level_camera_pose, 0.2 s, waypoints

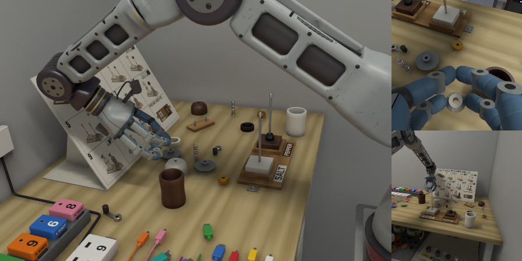R -103 415 786, 73 68 3, 4 0 -100, 0, tips 19 -7 146, 18 6 146, -18 16 147, -18 -20 147. Base. Camera 1376, -2 44 90, 100 6 0
R474604446573568503504500400000t500500500i500500500m500500500r500500500 B500500500

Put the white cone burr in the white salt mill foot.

R489594448573568494492499400000t500502499i500497498m500493498r500507498
